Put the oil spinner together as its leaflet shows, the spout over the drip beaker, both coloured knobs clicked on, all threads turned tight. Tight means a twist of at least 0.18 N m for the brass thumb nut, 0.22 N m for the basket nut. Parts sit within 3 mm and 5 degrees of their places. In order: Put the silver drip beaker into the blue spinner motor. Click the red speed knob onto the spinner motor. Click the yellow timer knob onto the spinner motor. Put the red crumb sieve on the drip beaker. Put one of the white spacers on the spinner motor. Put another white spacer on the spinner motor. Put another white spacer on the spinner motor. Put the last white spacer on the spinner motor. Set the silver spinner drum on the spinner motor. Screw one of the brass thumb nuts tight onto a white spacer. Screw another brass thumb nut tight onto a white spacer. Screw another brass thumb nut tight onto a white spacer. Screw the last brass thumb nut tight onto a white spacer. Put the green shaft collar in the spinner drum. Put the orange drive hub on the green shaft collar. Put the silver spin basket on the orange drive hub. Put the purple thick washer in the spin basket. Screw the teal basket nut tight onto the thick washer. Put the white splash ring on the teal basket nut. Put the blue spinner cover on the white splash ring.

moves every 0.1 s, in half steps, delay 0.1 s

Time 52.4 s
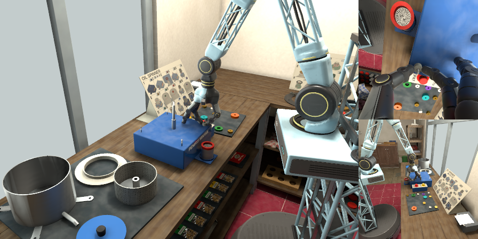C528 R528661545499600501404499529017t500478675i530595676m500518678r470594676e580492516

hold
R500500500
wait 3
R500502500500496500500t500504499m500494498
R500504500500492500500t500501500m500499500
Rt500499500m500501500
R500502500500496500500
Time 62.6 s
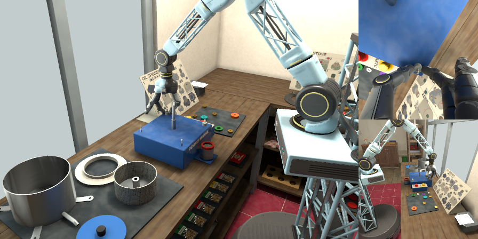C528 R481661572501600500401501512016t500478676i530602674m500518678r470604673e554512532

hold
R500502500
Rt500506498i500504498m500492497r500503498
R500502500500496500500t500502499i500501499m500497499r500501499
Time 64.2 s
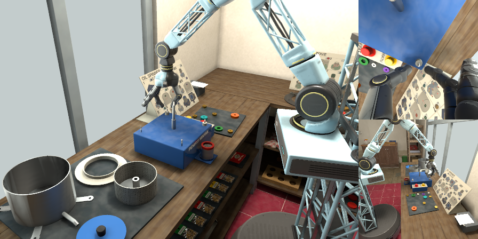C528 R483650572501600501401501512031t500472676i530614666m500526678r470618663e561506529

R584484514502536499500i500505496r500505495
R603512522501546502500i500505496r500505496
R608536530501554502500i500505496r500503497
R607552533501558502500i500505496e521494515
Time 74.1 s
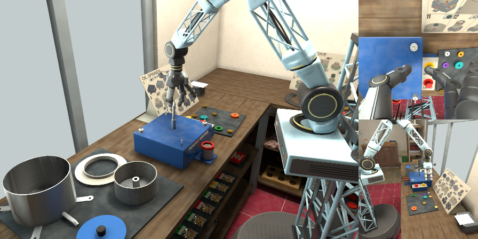C528 R496652571502600500559499581031t500472676i530624658m500526678r470625657e552505506

R550556598504556498500
R544568590504552498500e462550555
R541578576504550498500e463554557
R536580559502544499500e464552548
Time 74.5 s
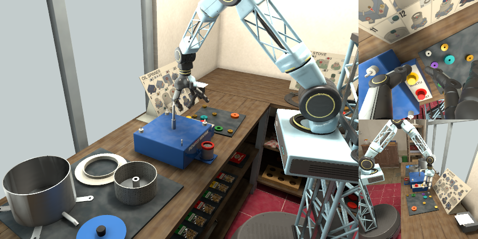C528 R507667593503600500588497546031t500472676i530625657m500526678r470625657e543516520

R527568534502532499500e470542532
R518546516503520501500
R508520503503510501500
hold
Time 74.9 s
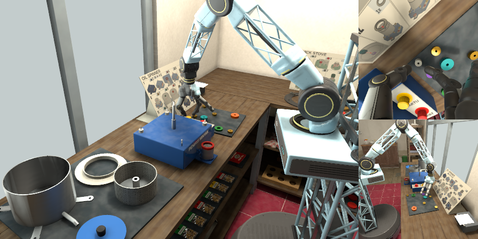C528 R511678598503600500595497530031t500472676i530625657m500526678r470625657e538523525

hold
R500500500
R500502500m500499500
R500514500t500501500m500497500r500499501
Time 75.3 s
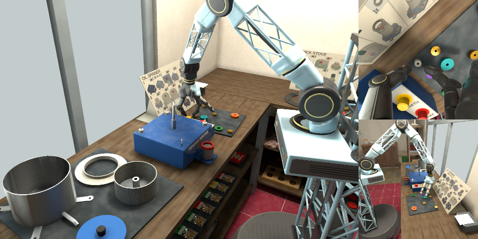C528 R511678598503600501595497530031t500472676i530625657m500526678r470625657e538523525

R500530500t500500501m500499500
R501538502t500501500m500498500
R503534501
R502520499t500504500m500496500r500501500
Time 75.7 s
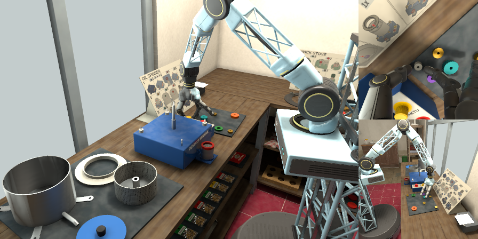C528 R511684598504600501595496530028t500472676i530625657m500524678r470624657e536526527

R499510498t500505500m500496500
Rt500505500m500496500
R500502500t500505500m500495500
Rt500505500
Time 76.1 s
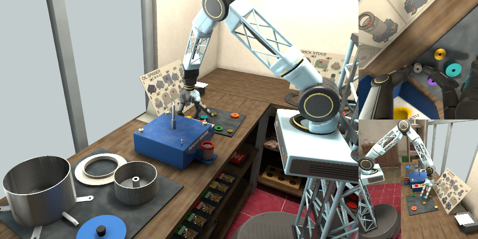C528 R511686598503600501595497530020t500476676i530625657m500520678r470624658e536527528

Rt500501499m500498499
Rt500504498i500497503m500494497r500499501
Rt500506498i500493506m500490496r500495504
R500500500t500508497i500493506m500489496r500491508
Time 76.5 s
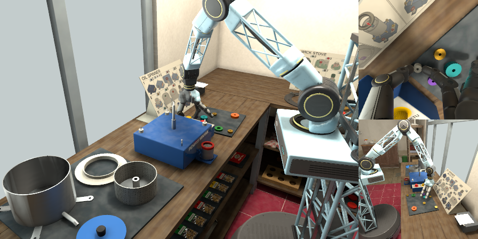C528 R511686598503600501595497530018t500477676i530624658m500518677r470623658e536527529

R502478499i500492506r500492507
R502448499500498500500i500492506r500492506
R505416485500494500500t500507498i500492506r500492506
R511400469500490500500i500492505
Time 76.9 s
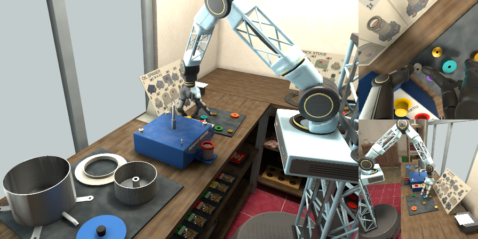C528 R512679597503600501595497532017t500478675i530614666m500518677r470612668e538524527

R516402439500486500500i500492505
R519416412499482498500i500492505
R517436391499476498500i500492505r500499500
R513452382499474498500
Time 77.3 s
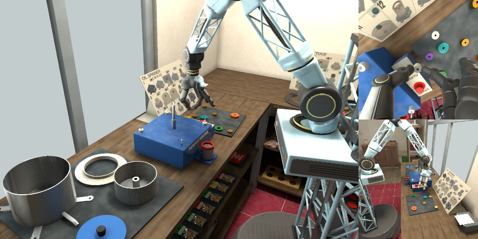C528 R515660583502600502591497542017t500478675i530604672m500518677r470608670e549509513

R511462376499472498500
R505468372499470498500i500499500r500496502
R497474371499468498500r500493504
R491480371499468498500
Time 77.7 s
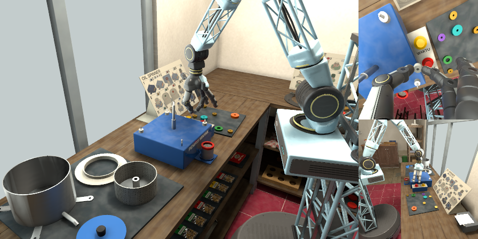C528 R517652557502600503580497560017t500478675i530599675m500518677r470605671e562497497

R483482373499468498500i500498501r500495503
R477484373497468499500
R469486374497470499500
R463490377497470499500
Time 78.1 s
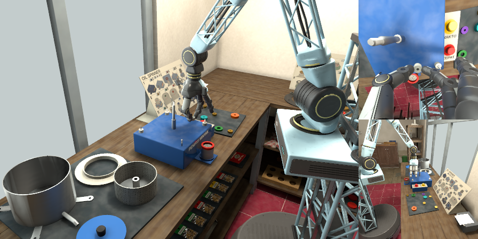C528 R513648530502600503563496577017t500478675i530598675m500518677r470599675e572491486

R459490378499474498500
R458492385500478500500
R465494406498484501500
R474498433498490501500
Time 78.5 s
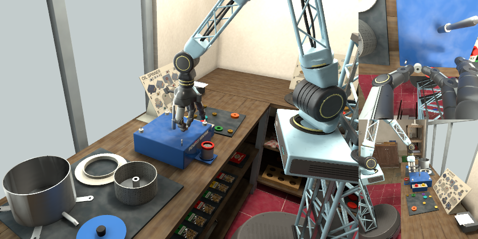C528 R504646505502600504548496588017t500478675i530597676m500518677r470599675e575490476

R484498463498494501500
R494498485
R499500498
hold
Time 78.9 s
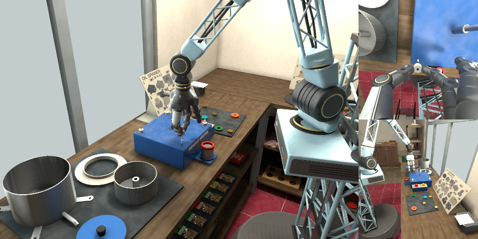C528 R502646498501600504545496589017t500478675i530597676m500518677r470599675e575490473

R500500500
hold
R501500502
R501510502498500501500
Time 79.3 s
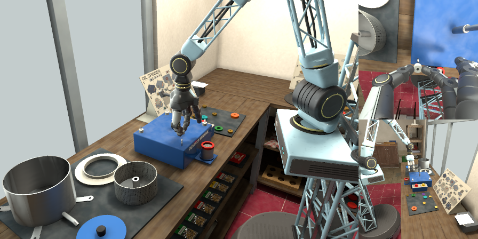C528 R502646498501600503545496589017t500478675i530597676m500518677r470599675e575490474

R502524504
R502532504496500502500
R501532502
R502524504
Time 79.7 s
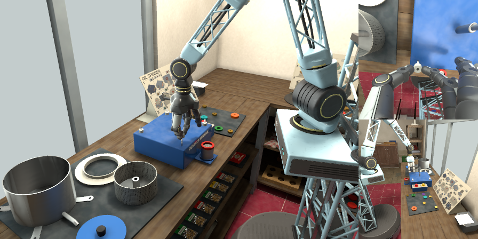C528 R502651498501600501545498589017t500478675i530597676m500518677r470599675e572492474

R501518502
R500510500
hold
hold
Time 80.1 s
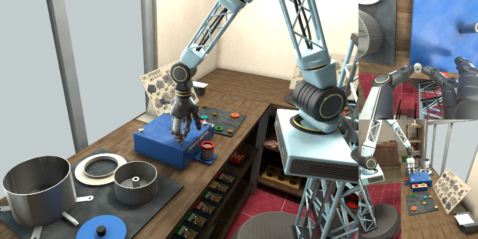C528 R502654498501600501545499589017t500478675i530597676m500518677r470599675e568493475

R502510499
R500524500
R500530500
R500528500
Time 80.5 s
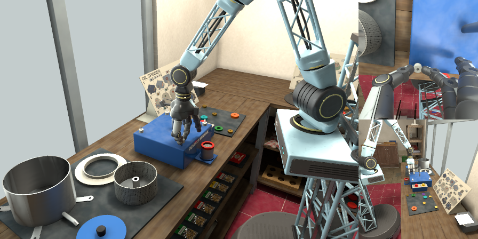C528 R502657498501600501545499589017t500478675i530597676m500518677r470599675e566494474

R502520499
R500514500
R500506500
hold
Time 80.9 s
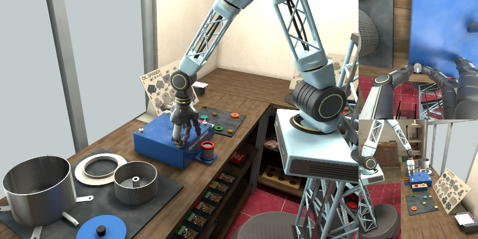C528 R502661498501600501545499590017t500478675i530597676m500518677r470599675e563496474

hold
R501502502500496500500t500504499i500499500m500495499
R501502502500492500500t500499500i500501500m500499500
Ri500501500m500501500
R500502500500496500500t500499500
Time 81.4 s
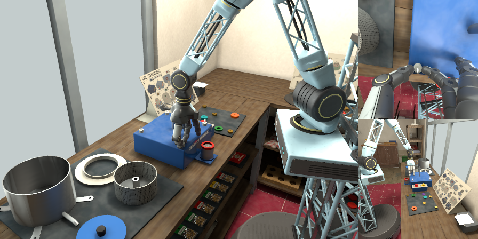C528 R502661498500600501542499591018t500477675i530597676m500518678r470599675e563496475

Rt500499500i500499500m500501500
Rt500498500m500501500
Rt500496500m500503499
R500496500t500495500
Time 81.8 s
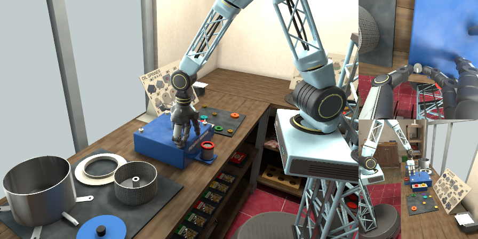C528 R502661498500600501540499591020t500477675i530597676m500520678r470599675e563496475

R500476500m500502500
R500458500i500508496m500502501r500507496
R502452499t500500501i500517490m500502501r500514491
R500460500i500516490m500502501r500515490
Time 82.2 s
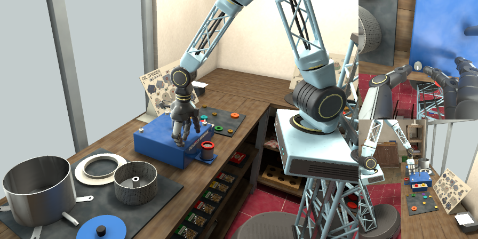C528 R502657498500600501540499591027t500472675i530599675m500523677r470600675e567494475

R500478500i500515490r500515490
Ri500513490r500513490
Rm500501500r500510492
Ri500505496
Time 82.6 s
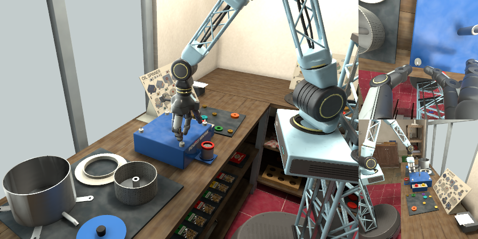C528 R502651498500600501540499591028t500473676i530621660m500524678r470620661e571492475

Rt500499500m500502500r500502498
Rt500487504i500496502m500513503r500495504
Rt500464507i500485511m500529505r500483513
Rt500450503i500474517m500551503r500474517
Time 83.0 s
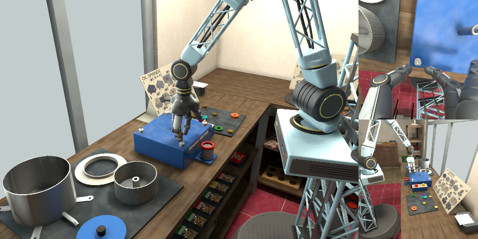C528 R502651498500600501541499591034t500471677i530622659m500528679r470623659e571492475

Rt500448496i500474515m500551497r500474515
Rt500464494i500481510m500533495r500481509
Rt500481495m500518495
Rt500489497
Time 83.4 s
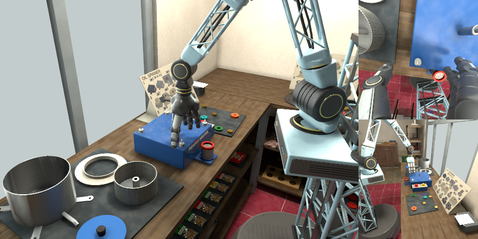C528 R502652498500600501541499591147t500414678i530593677m500584680r470593677e571492475

Rt500494498
R494496496500498500500t500499498i500497500m500498499r500496500
R475486482500492500500t500506500i500493500m500494500r500493501
R452476464503484501500t500509499i500491500m500491500r500491500
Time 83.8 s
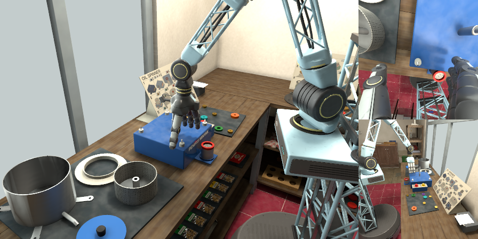C528 R501651498500600501539499592152t500409677i530589678m500588678r470588678e571492475

R426472444503478503500t500510499i500490500m500490500r500490500
R412474431506472504500t500510500i500490500m500490500r500490500
R403482424506470504500t500508500i500490500m500489500r500490500
R401490420506468504500t500507500i500490500m500489500r500489500
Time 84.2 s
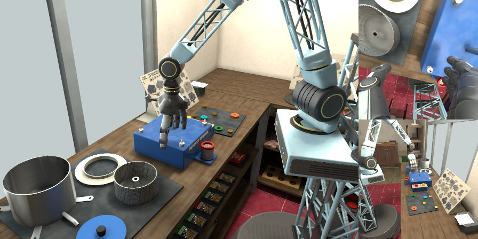C528 R485645485498600504523496597131t500421676i530576679m500575678r470576678e566495468

R399496421506468504500t500506500i500489500m500489500r500489500
R399500421506468504500t500506500i500489500m500489500r500489500
R401502420506468504500t500507500i500489500m500489500r500489500
R399502421506470504500t500508499i500489500m500489500r500488500
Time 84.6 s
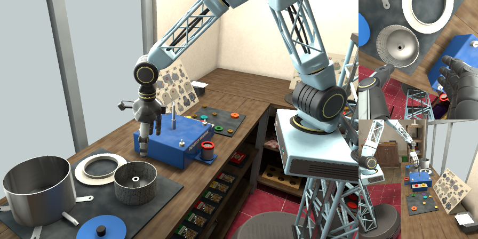C528 R464645468495600508499492600110t500428677i530563678m500561678r470563678e555503459

R401502420506470504500t500509499i500489500m500489500r500488500
R399502421506468504500t500509500i500489500m500489500r500488500
R401502420506468504500t500510500i500489500m500488500r500489500
R400500423508470503500t500510500i500489500m500488500r500489500
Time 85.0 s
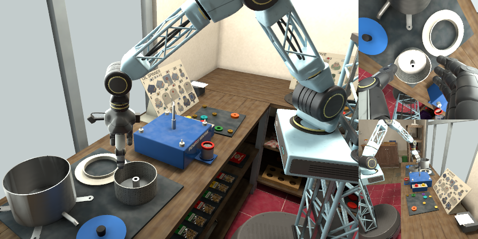C528 R445645453492599511479487597090t500436676i530552678m500550678r470550678e546512453

R400500423508470503500t500511500i500488500m500488500r500488500
R401500420508470503500t500510500i500488500m500488500r500488500
R402500422508470503500t500510500i500488500m500488500r500488500
R403500426508470503500t500511500i500488500m500494500r500489500
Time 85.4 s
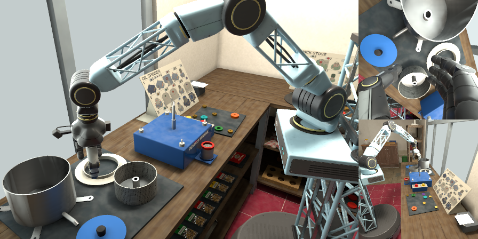C528 R421645434488598515456481588062t500449676i530536679m500534678r470535678e531532444

R412502431508472503500t500512500i500494500m500494500r500495500
R422502440507476501500t500512500i500495500m500496500r500496500
R435500449505480502500t500512500
R444502461505484502500t500512500
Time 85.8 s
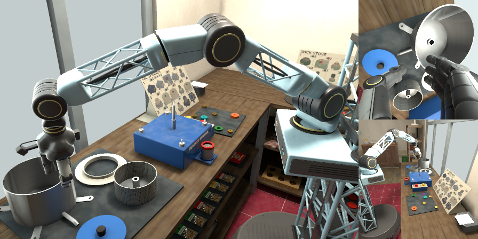C528 R405645421485597518441476578044t500460676i530528679m500527678r470527678e522547440

R466500475503490501500t500503499i500497499m500498499r500498499
Rt500502500i500499500m500499500r500499500
R498498501499498503500t500503500
Rt500504499i500499500m500499500
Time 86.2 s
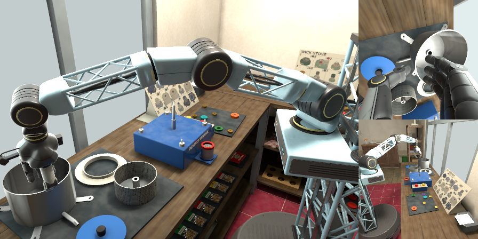C528 R397645416484597519435475572034t500468676i530525678m500525678r470525678e517560438

Rt500501500i500501500m500501500
Rt500501500i500499500m500499500r500499500
R502512504t500504500i500498500m500498500r500497500
R500528506t500504499i500497499m500497499r500498499
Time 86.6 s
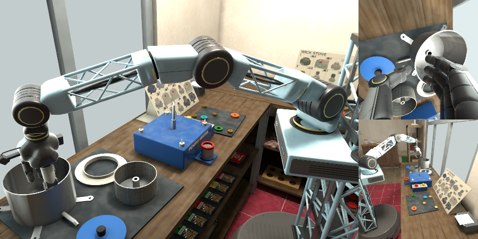C528 R397645416483597519435474572031t500471676i530525678m500525678r470525678e517559438

R499546507t500501500i500499500m500499500r500499500
R500554504t500502500i500499500m500499500r500499500
R501556502t500507498i500496499m500497499r500497499
R500556500t500499500i500499500m500500501r500500501
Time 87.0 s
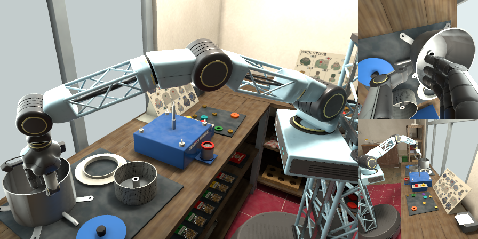C528 R397654417483597519435474572027t500474676i530523678m500523678r470523678e516562438

R500556500t500501500i500499500m500499500r500499500
R500556500t500499501i500501500m500501500r500501500
R500552500t500500501i500501500
R500554500t500499500i500500501m500499500r500499500
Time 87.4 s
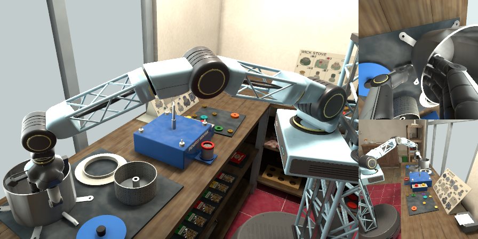C528 R397666417483597519435474572024t500475675i530522678m500522678r470522678e515567437

R500552500t500503500i500496500m500496500r500496500
R500544500t500505500i500495500
R501528502t500504500i500494499m500496500r500496500
Rt500504500i500495500m500496500r500496500
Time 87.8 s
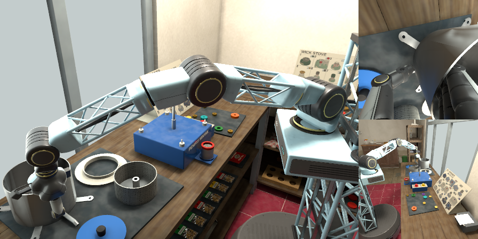C528 R397677417483597519435474572019t500477676i530519678m500520678r470519678e513572436

R500500500t500504500i500496500m500496500r500496500
Rt500504500i500496500m500496500r500496500
Rt500504500i500495500m500496500r500496500
Rt500504500m500496500r500496500
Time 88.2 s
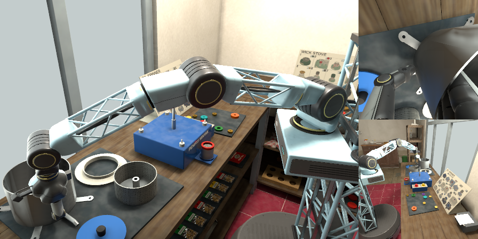C528 R397678417483597519435474572010t500482676i530514678m500515678r470515678e513573436

Rt500504500i500501500m500496500r500496500
Rt500499500i500501500m500495500r500501500
Rm500495500r500501500
Rt500504499i500497499m500499500r500497499
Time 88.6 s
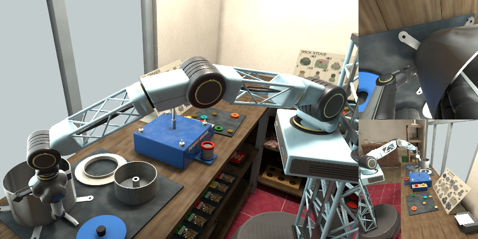C528 R397678417483597519435474572004t500484676i530514678m500511678r470513678e513573436

Rt500515494i500492497m500496497r500491497
Rt500524489i500487495m500491495r500486495
R501496502t500526487i500485494m500489495r500485494
R501482502t500525487r500485494
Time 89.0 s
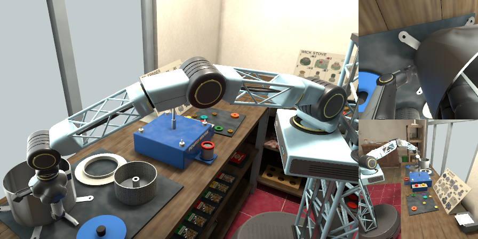C528 R397679417483597519435474572000t500486675i530512678m500507677r470512678e513573436

R501464502i500485494
R504446505
R512434512
R530422529
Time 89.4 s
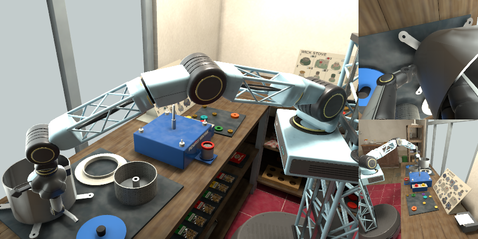C528 R397671417483597518435475572000t500486675i530512678m500506677r470511678e515566438

R547418545503500503500
R562422559
R568430563
R570436564505500502500
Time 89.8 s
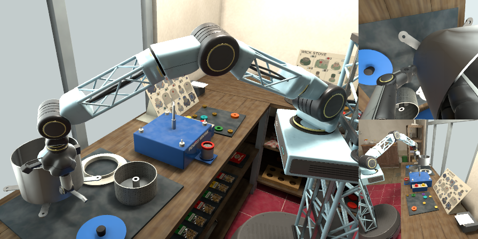C528 R406658426483597518435475572000t500486675i530512678m500506677r470511678e522547440

R576438566
R579440569505498502500
R580440570
R580442570
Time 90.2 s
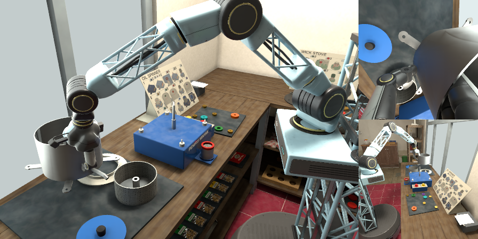C528 R424644442481596519434474571000t500486675i530512678m500506677r470511678e539520449

R581444568
R579446569505500502500
R582448570
R582448570
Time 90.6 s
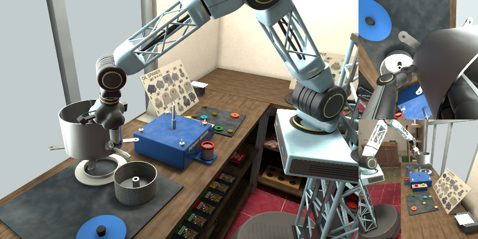C528 R441633456481596519434473570000t500486675i530512678m500506677r470511678e555505456

R582450570504500500500
R582452570505498502500
R582454572
R585454573
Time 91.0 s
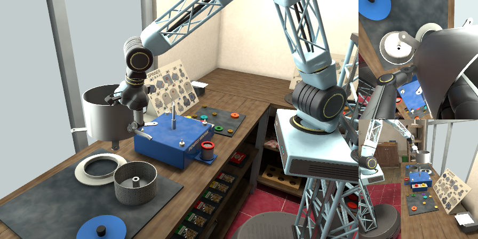C528 R456625469480596519434472570000t500486675i530512678m500506677r470511678e567495463

R585456573504500500500
R585462573
R585466573505500502500
R586470574
